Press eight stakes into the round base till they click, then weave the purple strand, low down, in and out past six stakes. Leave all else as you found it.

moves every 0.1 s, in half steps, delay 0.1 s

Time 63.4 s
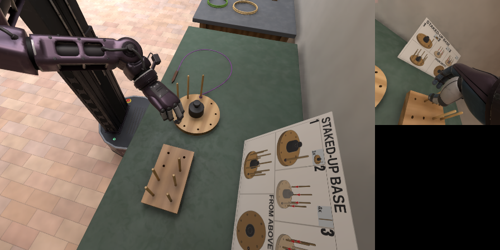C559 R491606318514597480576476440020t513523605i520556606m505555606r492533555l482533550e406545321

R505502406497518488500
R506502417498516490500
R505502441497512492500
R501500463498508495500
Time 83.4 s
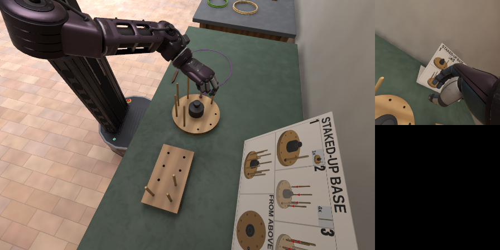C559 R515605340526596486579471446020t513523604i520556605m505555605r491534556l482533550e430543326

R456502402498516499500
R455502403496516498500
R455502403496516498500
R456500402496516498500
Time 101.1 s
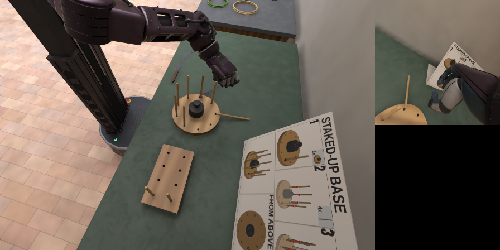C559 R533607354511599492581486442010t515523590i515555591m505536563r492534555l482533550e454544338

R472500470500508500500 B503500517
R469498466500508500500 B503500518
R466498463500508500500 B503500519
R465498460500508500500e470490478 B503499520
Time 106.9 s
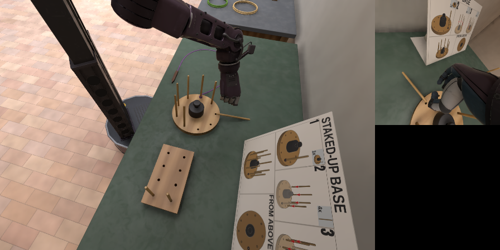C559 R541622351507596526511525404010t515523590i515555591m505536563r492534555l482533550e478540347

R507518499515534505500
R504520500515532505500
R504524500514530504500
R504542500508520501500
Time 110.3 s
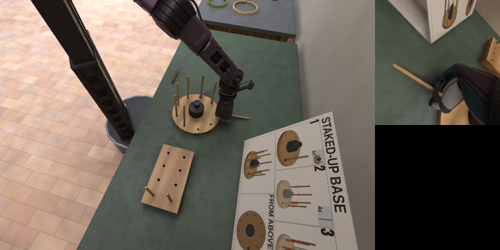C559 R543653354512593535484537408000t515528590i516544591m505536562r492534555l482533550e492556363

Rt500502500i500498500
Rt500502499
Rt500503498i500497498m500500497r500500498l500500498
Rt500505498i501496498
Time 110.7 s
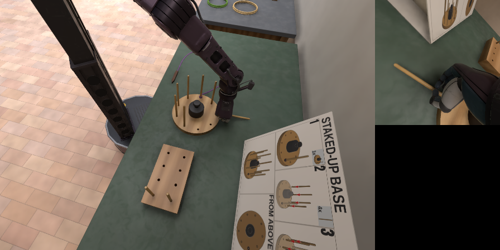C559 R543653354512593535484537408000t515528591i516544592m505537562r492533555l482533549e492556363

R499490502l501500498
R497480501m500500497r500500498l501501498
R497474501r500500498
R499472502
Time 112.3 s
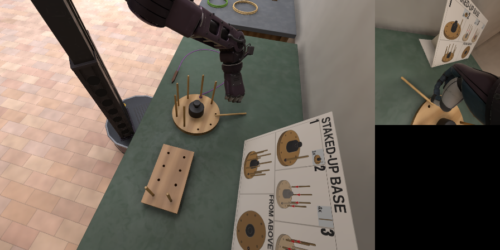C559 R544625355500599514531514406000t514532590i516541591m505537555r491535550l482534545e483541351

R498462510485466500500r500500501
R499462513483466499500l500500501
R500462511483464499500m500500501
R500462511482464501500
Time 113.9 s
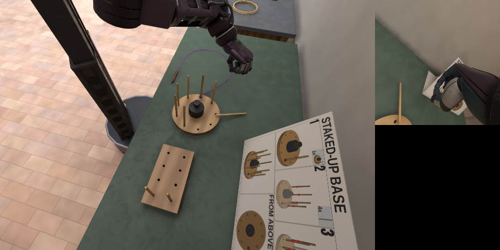C559 R544601359504597478588486455000t514532590i516541591m506537557r491535551l482534546e470537342

hold
R500502500502504501500t500501500i500500499m500500501
R501508498504510500500t500497501i499506501m500500502r500500502l500500501
R500516496508518501500t500493501i498512501m500501503r500499504l501499503
R500524496514524504500t500491502i498513501m500501503
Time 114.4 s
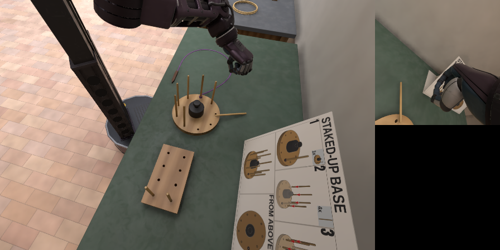C559 R544602359503598479587487452000t514531590i516543591m506537558r491535551l482534546e470537342

R499528493516530503500t500494500m500500502r500499503
R500532491519534502500l500500502
R500532489518534504500m500499502l500500501
R500532489518534504500
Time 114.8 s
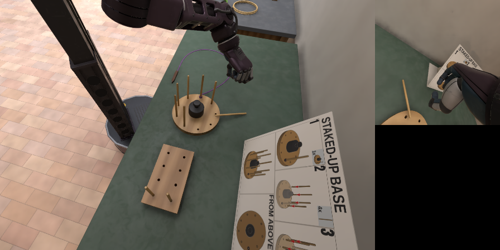C559 R544609357498600492574496433010t514524591i514555592m506537561r491534555l482533550e474538345

R500532491518534504500
R498532490519534502500
R498532490519534502500
R500532491518534504500e521502512
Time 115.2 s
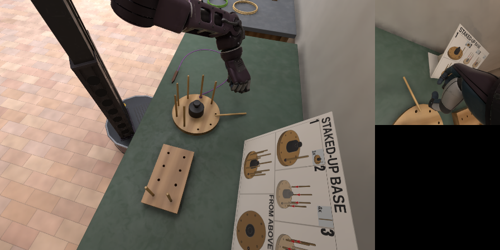C559 R544616355495600506556507417010t514524590i514556592m506537562r491534556l482533550e478539347

R500534491518534504500e525498513
R500532491518534504500e519502515
R497530492516534503500
R497530492516534503500
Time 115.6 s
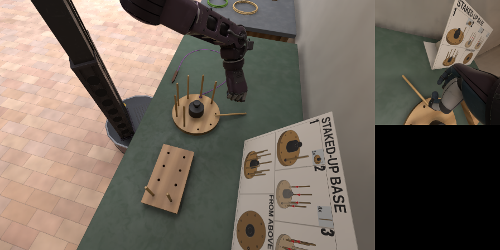C559 R544622354496598518537519409010t514524590i514556592m506537562r491534556l482533550e481539349

R498530495517532501500
R496532494516528503500
R495548496510518502500
R495566498
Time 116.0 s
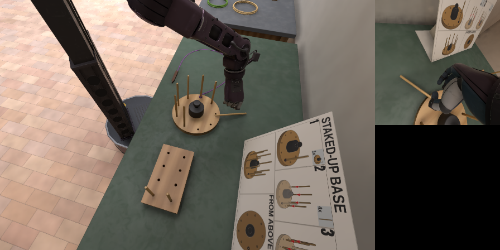C559 R543629353499595532513531406010t514524590i514556592m506537562r491534556l482533550e485543353

R493574501
R493572501
R495556502
R497540503
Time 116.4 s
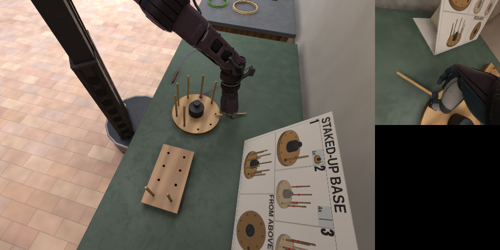C559 R543643352500595532512532406010t514524590i514556592m506537562r491534556l482533550e489548357

R497520503
hold
hold
hold
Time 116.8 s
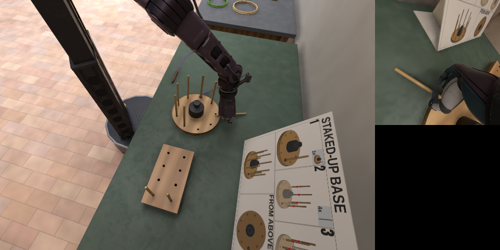C559 R542648352500595532512532406010t514524590i514556592m506537562r491534556l482533550e491551360

hold
hold
R500496504
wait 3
R498506504
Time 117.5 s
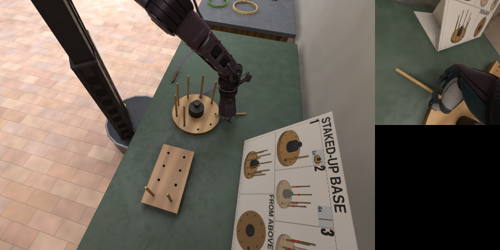C559 R542648353500595532512532406010t514524590i514556592m506537562r491534556l482533550e491551360

R498514505
R496518509
R496520509
R498518510
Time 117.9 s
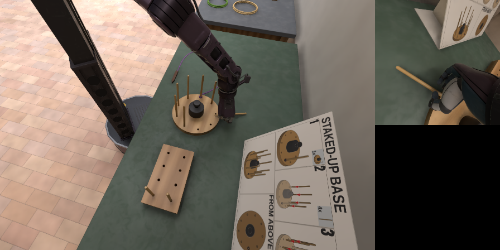C559 R542651354500595532512532406010t514524590i514556592m506537562r491534556l482533550e491553361

R499516508e511510516
hold
R498502504
hold
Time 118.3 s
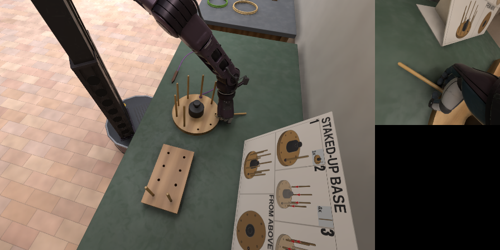C559 R542654355500595532512532406010t514524590i514556592m506537562r491534556l482533550e493555363

Rt500505500i500495500
hold
Ri500495500
Ri501495500
Ri500495500
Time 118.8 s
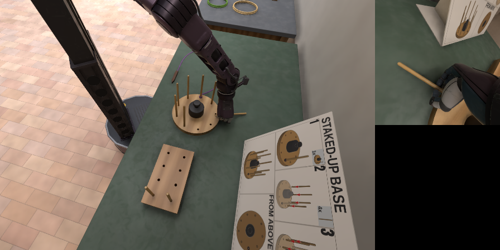C559 R542654355500595532512532406003t514528590i515551592m506537562r491534556l482533550e493555363

Rt500501500i501495500
Rt500496500i501495500
Rt500500499i500499499
Rt501503498i501498498m500500499r500500499l500500499
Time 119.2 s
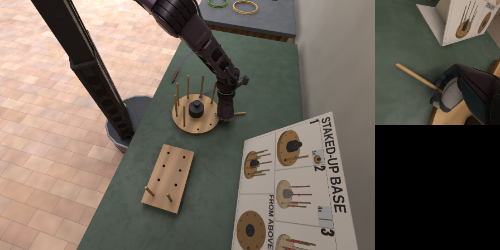C559 R542654355500595532512532406002t514527591i516545592m506537562r491534556l482533550e493555363

Rt501505498i500499498m500500497r500500497l500500498
Ri500498499
R499492502m500500497l501500498
R499486502i500497499m500500497r500500498l501500498
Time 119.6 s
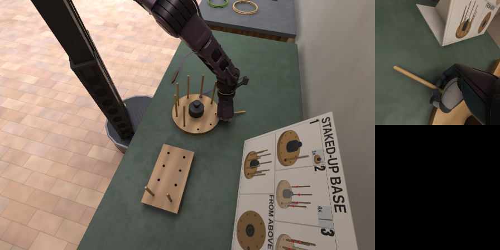C559 R542654355500595532512532406000t515529589i516546591m506537559r491534553l482533548e493554363

R497480501r500500498
R497478503t500503500m500500498l500501498
R499478502
R499478502r500501499
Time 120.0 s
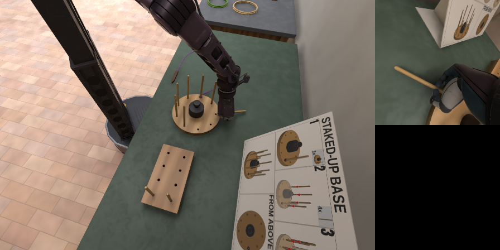C559 R542650355500595532512532406000t515529590i516546592m506537557r492534551l482533546e492552361

R497480503
R497482501
R497488501t501504498i501496498r500501499
R499494502
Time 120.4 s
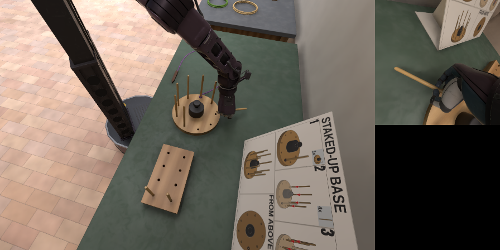C559 R542646355500595532512532406000t514529591i516546592m506537556r492534550l482534545e491549359

hold
hold
R499486502498498499500
R502468501496494500500
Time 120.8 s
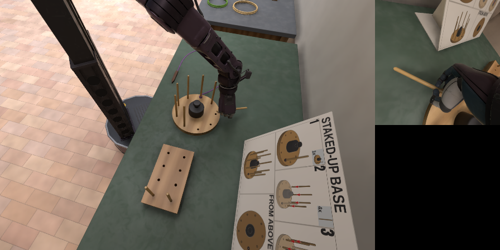C559 R542646355500595532512532406000t515529590i516545592m506537556r492535550l482534545e491549359

R504440502494486499500
R505422504492480499500
R504428506487476499500
R501448507483470499500
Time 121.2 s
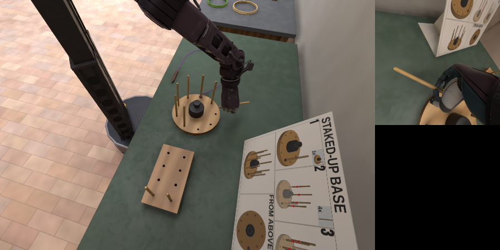C559 R543634355497596527522527406000t515529590i516545592m506537556r492535550l482534545e486543353

R500462509480468500500
R500466509481466498500
R502464510483466499500
R500462511483466499500
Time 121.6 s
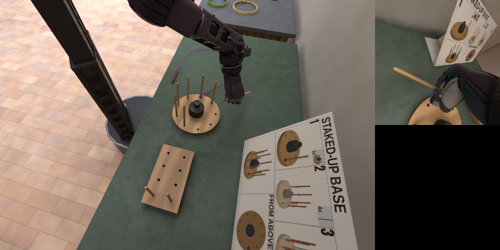C559 R543626355494599513543514411000t515529590i516545592m506537556r492535550l482534545e483541350

R500460511481466498500
R500462511481466498500
R500462511481466498500
R500462511483466499500
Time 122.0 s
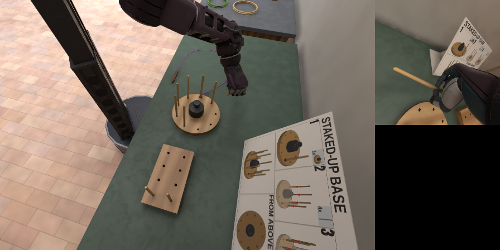C559 R544618357493600499564503423000t515529590i516545592m506537556r492535550l482534545e479539347

R500462511482468501500
R500462511480468500500
R498462510481466498500i500497499m500500499
R498462510483466499500
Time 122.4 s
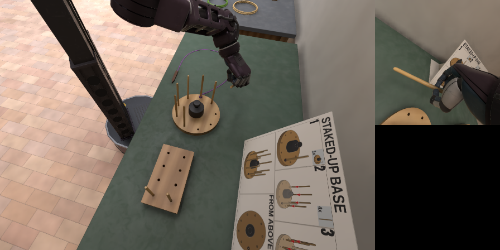C559 R544612358495599486578495438000t515529590i516545592m506537556r492535550l482534545e476539346

R498464510483468499500
R500468511486472498500
R499478508489480500500
R499486506494488499500
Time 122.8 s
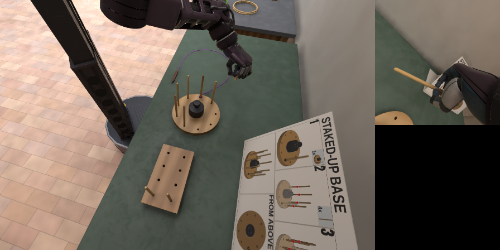C559 R544604359501596473591487459000t515529590i516545592m506537555r492535550l482534545e471538343

R499492502496494500500
R499496502
hold
hold
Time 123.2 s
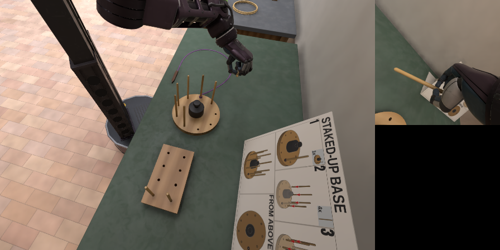C559 R544602360502596471592487464000t515529590i516545592m506537555r492535550l482534545e471538343

hold
hold
R499500502
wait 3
B499500497
B498500487
B496500473
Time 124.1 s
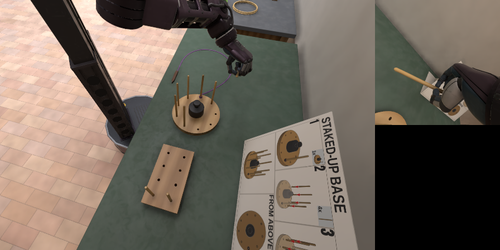C559 R543603358502596470592487462000t515529590i516545592m506537555r492535550l482534545e469538342

B493500458
B491501446
R496498500 B489501436
R497498503 B488501430
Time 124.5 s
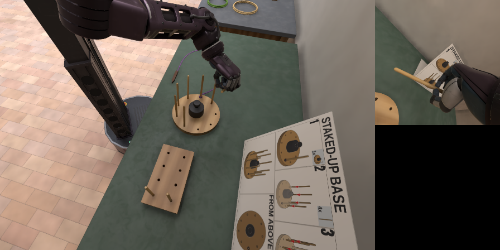C559 R525603336497596471585487449000t515529590i516545592m506537555r492535550l482534545e450538332

B488501426
B488501425
B488501427
B489501434
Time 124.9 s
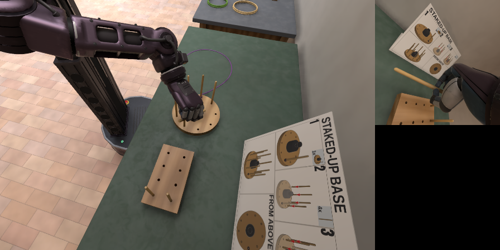C559 R494603311491596472572487432000t515529590i516545592m506537555r492535550l482534545e420538322

B490501443
B492500454
B495500467
B497500481
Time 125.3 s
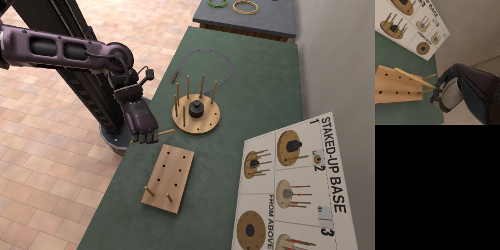C559 R471603298487596474561487422000t515529590i516545592m506537555r492535550l482534545e400538320

hold
hold
hold
hold
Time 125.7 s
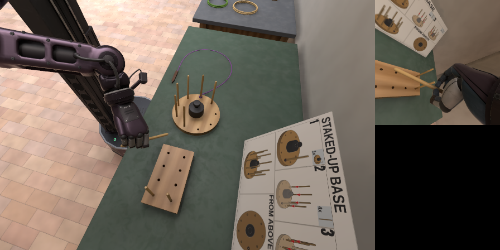C559 R470603297487596474560487421000t515529590i516545592m506537555r492535550l482534545e398538320

hold
R503500503497498501500
R506502505492494503500
R515504507487486505500
R520506509482480507500
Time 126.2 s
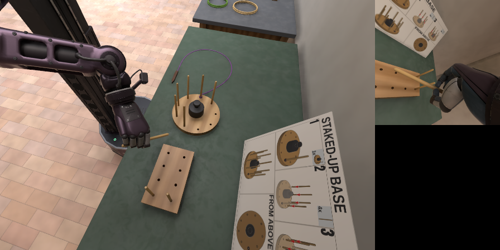C559 R470603297486594470563485424000t515529590i516545592m506537555r492535550l482534545e400538320

R525508509477476507500
R525510509474474508500
R525508509474474508500
R525508509474474508500
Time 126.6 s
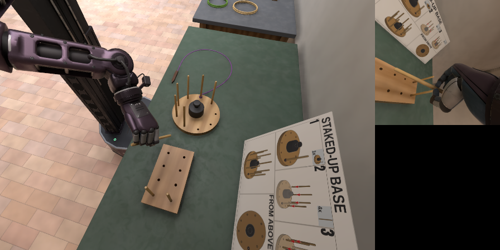C559 R475605298488588453576478438000t515529590i516545592m506537555r492535550l482534545e405539320

R525510509473474507500
R525510509472474509500
R525510509474474508500
R525510509474474508500
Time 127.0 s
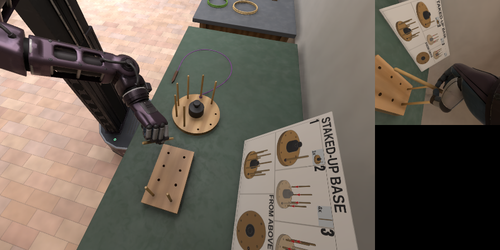C559 R481606299493576436587473458000t515529590i516545592m506537555r492535550l482534545e410541320

R525510509474474508500
R525510509474474510500
R523510508474474510500
R523510508474472508500
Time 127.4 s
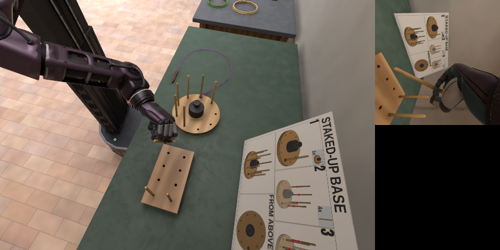C559 R486608300501563423594473480000t515529590i516545592m506537555r492535550l482534545e414543321

R523510508474472508500
R524510506473474507500
R524510506473474507500
R523510508474474508500
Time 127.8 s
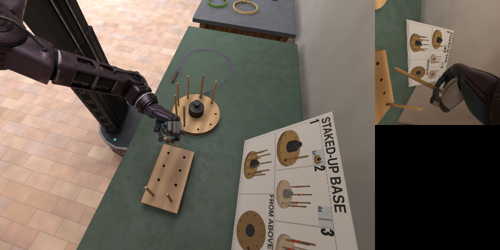C559 R491610300514548413597477503000t515529590i516545592m506537555r492535550l482534545e417545322

R517510506474474510500
R515510505474474508500
R511508505477476507500
R509510504482482507500
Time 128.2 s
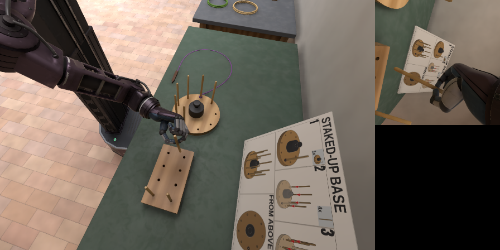C559 R495612301528533410596486524000t515529590i516545592m506537555r492535550l482534545e419547322

R511520505489490504500
R514532504
R510536502500498500500
R505530502
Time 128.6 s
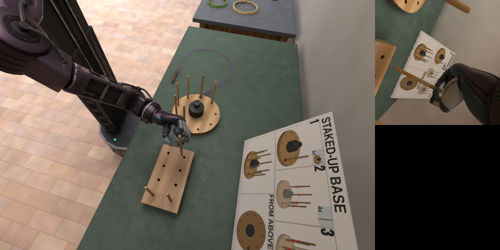C559 R498616301533528410594490531000t515529590i516545592m506537555r492535550l482534545e424551324

R499518502
hold
hold
hold
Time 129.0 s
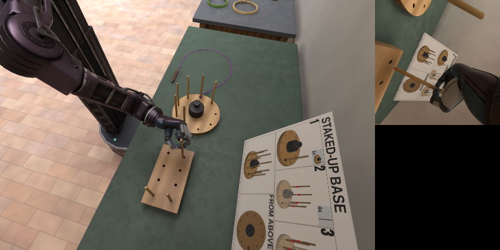C559 R498620301533528410594490532000t515529590i516545592m506537555r492535550l482534545e425552325

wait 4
R499496502
hold
R499498502
hold
Rt500503499i501496497
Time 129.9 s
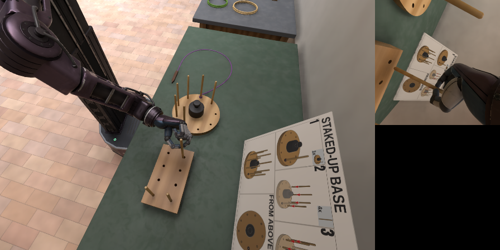C559 R498620301533528410594490532000t515529590i516545592m506537555r492535550l482534545e425552325

R502502505
R503506508
R504508511
R504508511
